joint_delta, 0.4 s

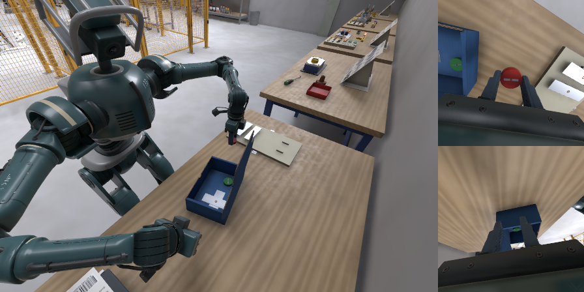R joints 83 63 -86 96 117 -72 -65, 469 -233 133, -1 56 -83, -100 -5 -2, 34. L joints 91 54 -91 113 90 -90 62, 418 221 120, 0 1 -100, -5 100 1, 38. Torso joints 336. Base. Camera 632 -442 697, -29 69 -67, 90 43 5

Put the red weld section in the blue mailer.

R501500500501500499501500 L497330500461503504630463 B500500500
